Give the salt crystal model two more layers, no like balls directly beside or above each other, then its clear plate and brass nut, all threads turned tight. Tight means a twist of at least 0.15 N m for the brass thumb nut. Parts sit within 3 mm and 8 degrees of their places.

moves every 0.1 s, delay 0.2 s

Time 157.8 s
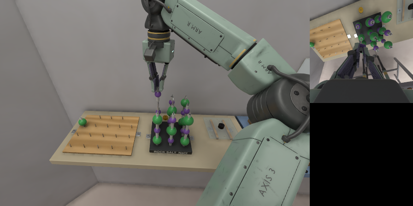C536 R504559359500600500594500465008e560538300

hold
R500505501
R500511501
R500518500
R500523500
R501528500
R501531500
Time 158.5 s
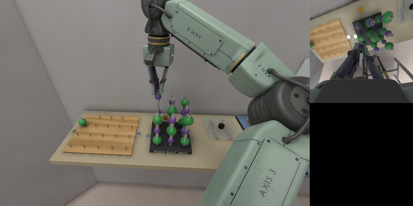C536 R504565359500600500594500465008e562542300

R501526500
R500516500
R500509500
R500505500500500500521
hold
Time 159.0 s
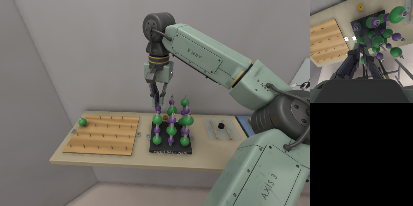C536 R504577359500600500594500465008e565547300

hold
hold
hold
hold
hold
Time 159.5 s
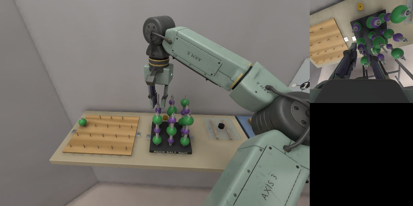C536 R505578359500600500594500465030e565548300

hold
R500494500500500500494
R498487500
R493481501
R486480502
R472485504
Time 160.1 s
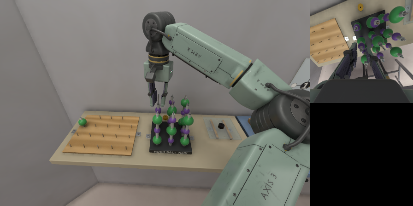C536 R503573360500600500594500465024e564545301

R460492507
R450500509
R447506509
R446510509
R446513509
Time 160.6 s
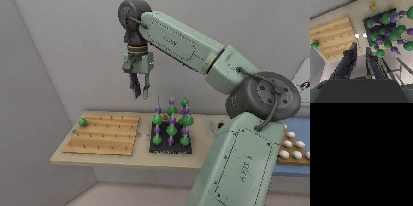C536 R483570363501600500594499465024e549541311

R447516509
R447518508
R447519509
R448519509501500501500
R448519509
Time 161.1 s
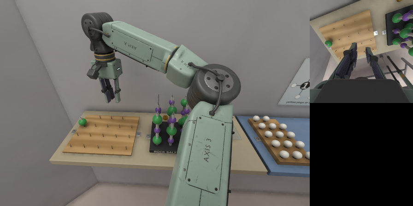C536 R456578368501600499594499465024e529543322

R448519509
R447519509
R447520509
R452521508
R458524507
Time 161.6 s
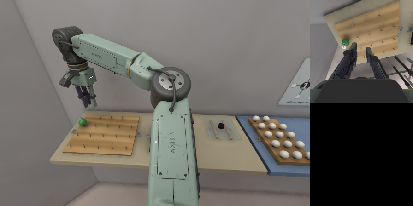C536 R429588372501600500594499465024e505548329

R472526505
R484527503
R494522502
R499514501
R501508501
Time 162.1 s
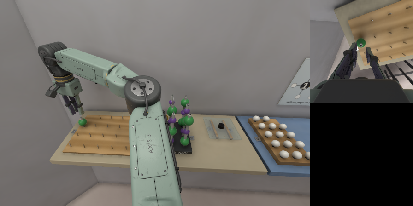C536 R415600374500600500594500465024e493554331

R501505500
R500502500
hold
hold
R500504500
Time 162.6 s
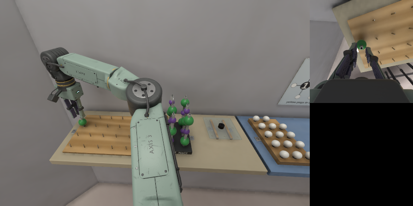C536 R416603374500600500594500465024e494555331

R500508501
R500510501
R500509501
R500506500
R500504500
hold
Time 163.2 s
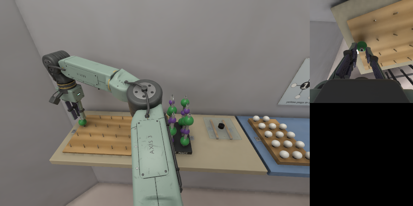C536 R416606375500600500594500465024e495557332

hold
R500500500500500500485
hold
hold
hold
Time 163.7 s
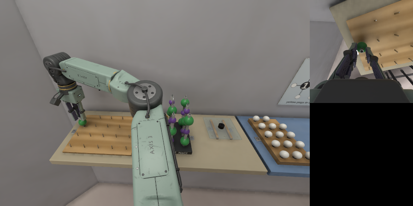C536 R416607375500600500594500465023e495558332

hold
R500500500500500500497
hold
hold
R500493500
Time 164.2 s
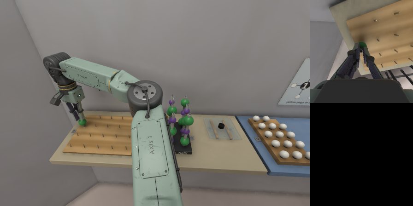C536 R416607374500600500594500465009e495558332

R501485500
R504472500
R511465500
R525461500e517478494
R539465499e532478493
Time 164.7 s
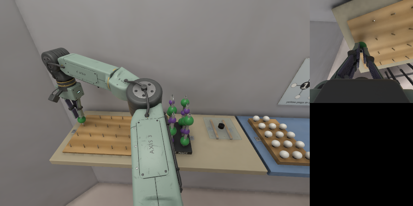C536 R417599374500600500594500465008e495553330

R549469499
R552474499
R555475500
R554476499
R554475499
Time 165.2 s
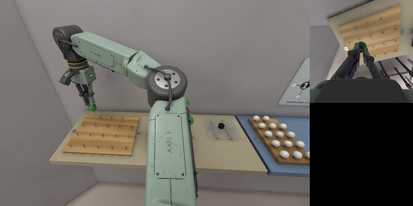C536 R438583374500600501594500465008e515544326

R553475499
R553476500
R554476499
R554475499
R554476499
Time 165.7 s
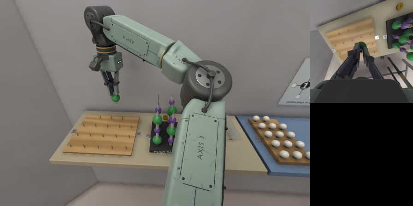C536 R466570374500600501594501465008e534539318

R554480500
R555484499
R547490499
R538495500
R527498500
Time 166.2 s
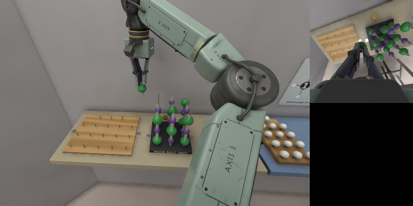C536 R494559373499600500594501465008e548537309

R517500500
R509500500
R505500500
hold
hold
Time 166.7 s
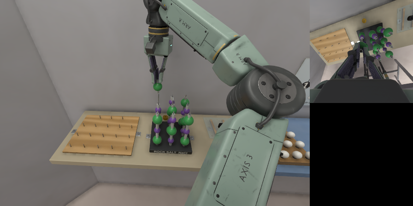C536 R505559373500600500594500465008e552538307

hold
R500506500
R500512500
R501519500
R501522500
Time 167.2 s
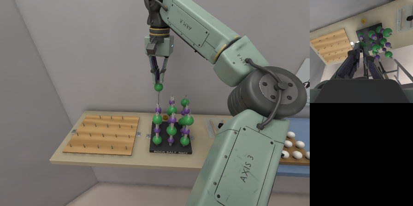C536 R505561373500600500594500465008e553539307

R501528500e510510499
R500531500
R500525500
R500516500
R500509500
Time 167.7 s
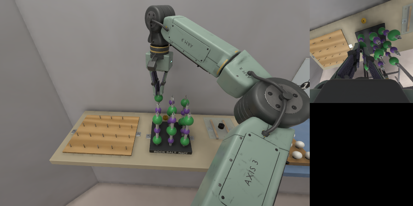C536 R505574373500600500594500465008e558545306

R500505500500500500522
hold
hold
hold
hold
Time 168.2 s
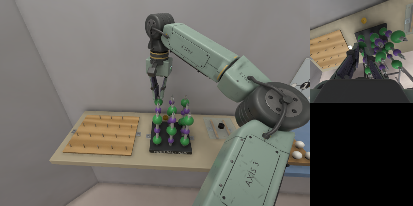C536 R505577373500600500594500465020e559546306

hold
hold
hold
hold
hold
hold
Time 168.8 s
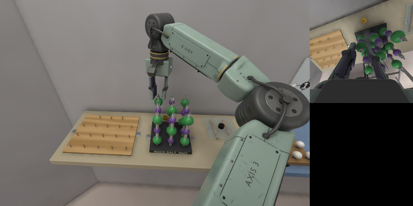C536 R505577373500600500594500465030e559546306

R501494500500500500510
R502486500
R507475499
R515469499
R527474499
R538484499
R548494498
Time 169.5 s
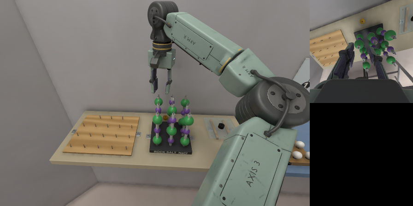C536 R510566373500600500594500465040e558541304

R556501498
R557509498
R557514498
R555521498
R553526498e520513482
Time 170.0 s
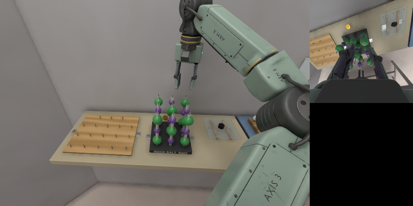C536 R535566372500600500594500465040e568545295

R550533498e518507478
R546536498e516507480
R544539498
R543541499
R539541499
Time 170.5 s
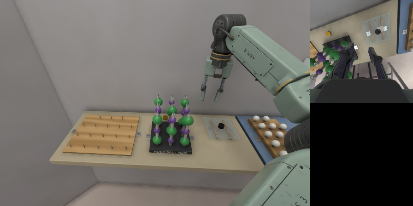C536 R561581371500600500594500465040e577551286

R534542498
R523540499
R513535500
R505526500
R502516500
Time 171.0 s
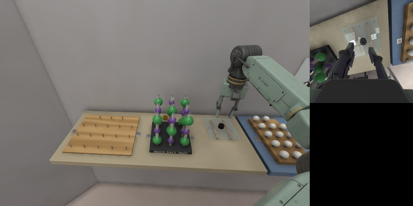C536 R578602370500600500594500465040e583562282

R500508500
R500505500
hold
hold
hold
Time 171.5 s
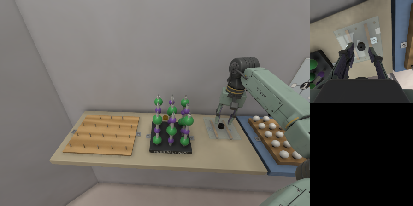C536 R579609370500600500594500465040e584565281

R499504500
R499508500
R500513499
R500513499
R500511500
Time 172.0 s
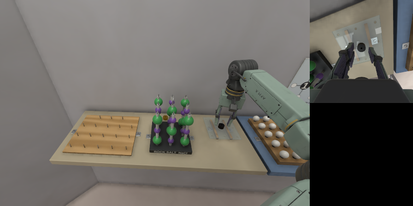C536 R579612370500600500594500465040e584566280

R499508500
R499505500
R500503500
hold
R500501500500500500480
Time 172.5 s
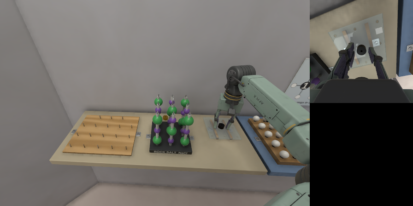C536 R578616370500600500594500465040e585568280

hold
hold
hold
hold
hold
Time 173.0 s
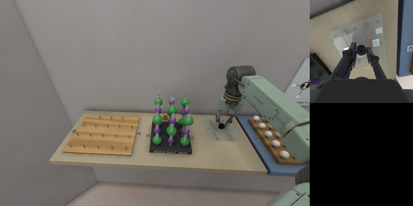C536 R579616370500600500594500465024e585568280

hold
R500499500500500500495
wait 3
R500500500
hold
hold
R500494500
R499486500
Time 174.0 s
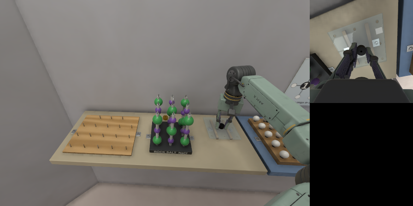C536 R579616370500600500594500465023e585568280

R497474500
R495466499
R489457498
R482452496
R478449496
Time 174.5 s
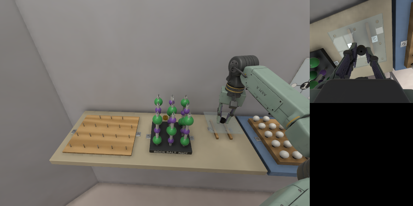C536 R576602369500600500594500465023e583561281

R475449495
R475451495
R475451495
R475451495
R473455495
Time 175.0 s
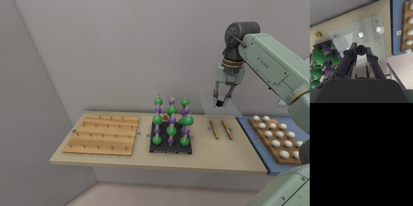C536 R564576367500600501594500465023e577548283

R467467494
R459479493
R453491491
R448498490
R447503490
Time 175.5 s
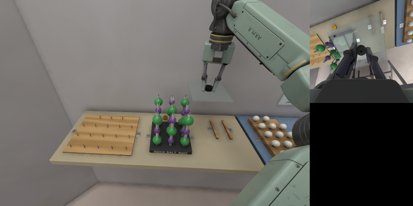C536 R546562364501600501594500465023e571539286

R450504490
R458504492e492494506
R467503494e492494505
R478502496
R486501497
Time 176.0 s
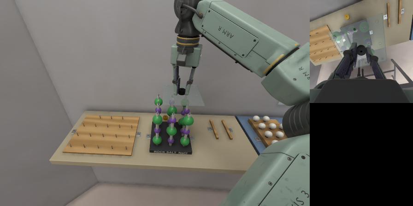C536 R522563359501600500594499465023e567536289

R492500499
R496500499
R498500500
hold
hold
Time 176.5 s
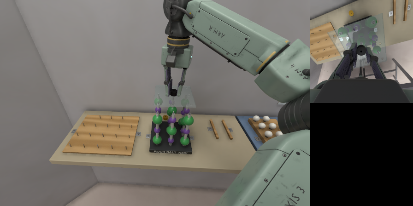C536 R518563358500600500594500465023e566536289

hold
R501503499500501500500
R501507499
R501512499
R501514500
R500514500
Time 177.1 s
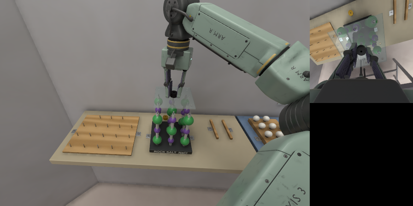C536 R518566358500600500593500464023e568537289

R500512500
R500510500
R500508500
R500505500
R500503500
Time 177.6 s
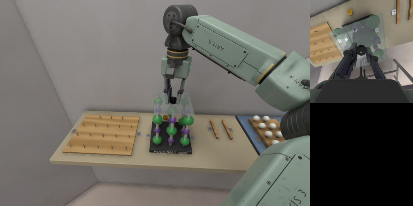C536 R518572358500600500593500464023e569540289

hold
hold
hold
R500500500500500500511
hold
hold
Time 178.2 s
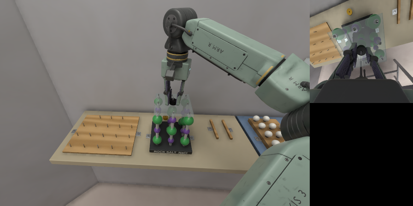C536 R518573358500600500593500464024e570540289

hold
hold
hold
hold
hold
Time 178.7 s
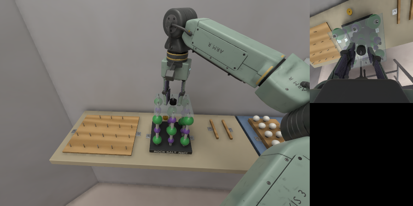C536 R518573358500600500593500464035e570540289

R500495500500502500500
R500489500500505500500
R500483503500509500500
R499481507500513500500
R499485511500516500500
R498491512500518500500
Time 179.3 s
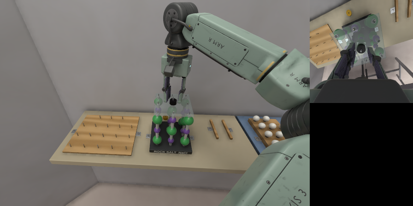C536 R518568359500600500590500455035e567537290

R498495514501519500500e491497509
R498498516501519500500e493503513
R498500518501520500500e492503514
R498501519500520500500
R498501517500519500500
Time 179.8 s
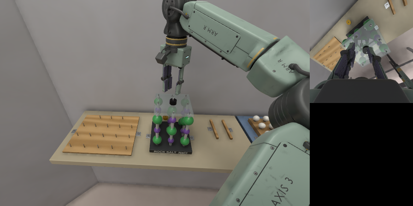C536 R517564366500600501571500429035e562535295

R498501516501519500500
R498503516501519500500
R498504516501520500500
R498504515501520500500e493504510
R499505513501520500500e495509512
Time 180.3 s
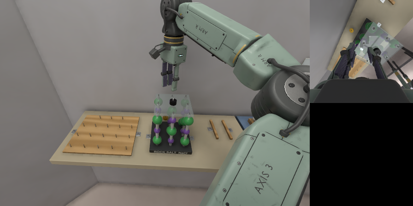C536 R516565375500600501542501409035e557534300

R499506512501519501500
R499507512501519500500
R498507511500519500500
R498511512500518500500
R498526517500511500500
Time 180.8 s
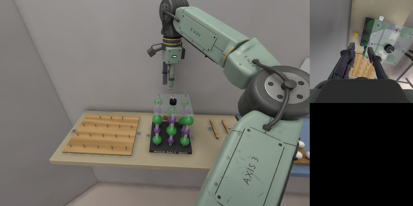C536 R515568381500600502508502400035e554537305

R498543520
R498554516
R499556508501500500500
R501557503
R501554501
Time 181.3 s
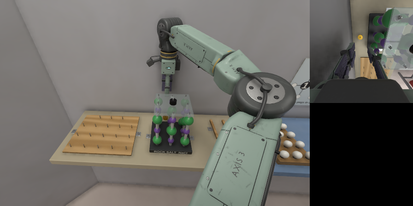C536 R514587389501600501495501400035e555546309

R500548501
R500538501
R500524500
R500516500
R500508500
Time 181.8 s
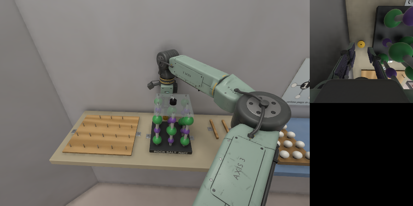C536 R515611390501600502494502400035e559556310

R500505500
hold
hold
hold
R500505501
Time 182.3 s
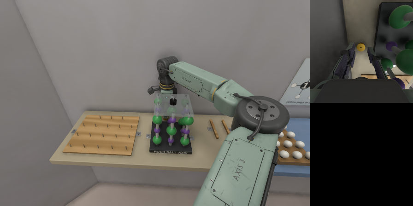C536 R515614390501600502494502400035e560557310

R500510501
R500513501
R500511500
R500508500
R500505500
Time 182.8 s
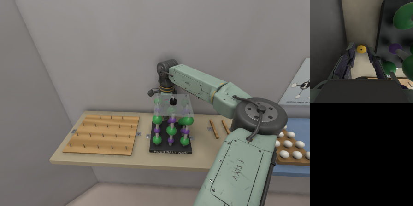C536 R514619390501600502495502400035e560559311

hold
hold
R500500500500500500484
hold
hold
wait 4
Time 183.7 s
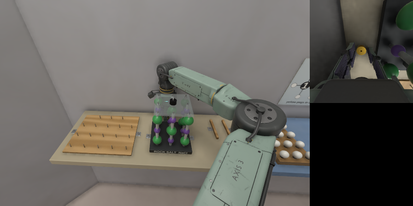C536 R515620390501600502495502400032e560559311

hold
hold
R500500500500500500493
R500500500500500500504
hold
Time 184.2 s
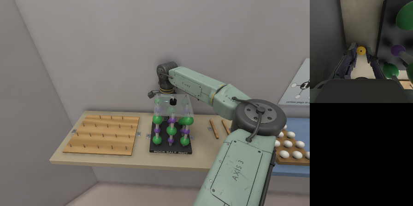C536 R515620390501600502495502400024e560559311

hold
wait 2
R500493500
R500485500
R500473499
R500463499
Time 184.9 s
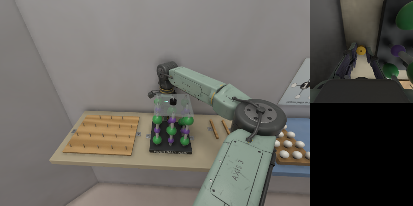C536 R515618390501600502495502400024e560558311

R500453499
R500446498
R500441498
R500441497
R500444492
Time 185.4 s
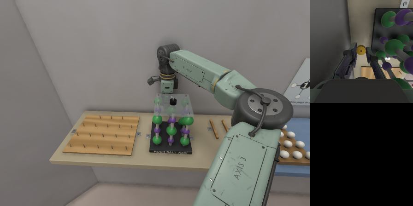C536 R515596389500600502495502400024e556547309

R501447485500499500500
R502456476499494500500
R504467467499489500500
R505478459499485500500
R505486456498483500500
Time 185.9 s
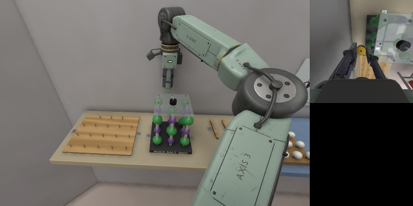C536 R515570382500600502500502400024e555537303

R505493458498484500500
R504498465498488500500
R503501474498492500500
R502501484499494500500
R501501491e504498493
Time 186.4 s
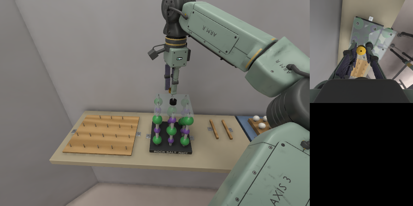C536 R517564362500600501525501403024e565535291

R501501495499495500500
R500500498499480500500
R500500500500463500500
R500500500500454500500
R500500500500453500500
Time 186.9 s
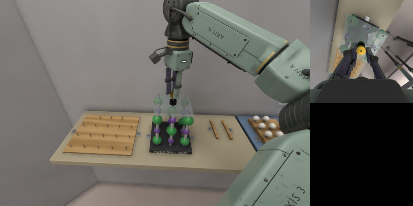C536 R518564358500600500546500411024e567538291

R500500500500453500500e501510507
R500500500500453500500e500501501
R500500500500452500500
R500500500500452500500e500499500
R500501501500452500500e500500500
